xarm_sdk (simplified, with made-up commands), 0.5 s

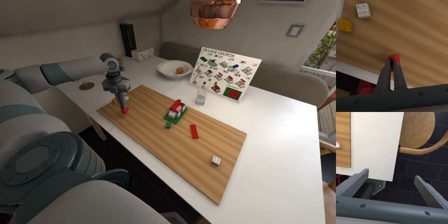R 420 -309 331, 0 0 -100, 0 -100 0, 128. L 395 610 88, -1 0 -100, 51 -86 0, 8. Base. Head 38 43. Camera 117 53 576, 57 45 -69, 62 -78 0
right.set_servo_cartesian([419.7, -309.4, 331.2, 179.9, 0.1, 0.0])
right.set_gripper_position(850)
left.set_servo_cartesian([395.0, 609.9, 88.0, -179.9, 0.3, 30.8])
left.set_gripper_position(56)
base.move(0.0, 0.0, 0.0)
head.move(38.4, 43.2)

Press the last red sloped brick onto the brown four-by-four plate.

right.set_servo_cartesian([420.2, -309.5, 330.9, 180.1, 0.2, 0.0])
left.set_servo_cartesian([488.2, 521.4, 136.6, -180.2, 0.4, 21.7])
left.set_gripper_position(3)
base.move(-0.1, 0.0, 0.0)
